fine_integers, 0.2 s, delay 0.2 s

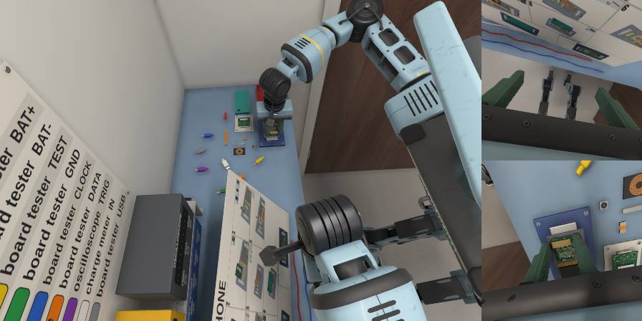R 472 -406 47, 0 0 -100, 100 -4 0, 35. L 461 77 217, 0 0 -100, 0 -100 0, 110. Base. Camera 555 204 796, 5 -55 -83, -99 5 -9
47215,-40613,4690,22632,21755,-8,3472,46057,7728,21669,31413,2,8,11000,0,0,0

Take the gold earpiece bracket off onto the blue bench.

47219,-40612,4160,22684,21702,-41,3472,46052,7733,21673,31415,1,11,11000,-1,-4,-1
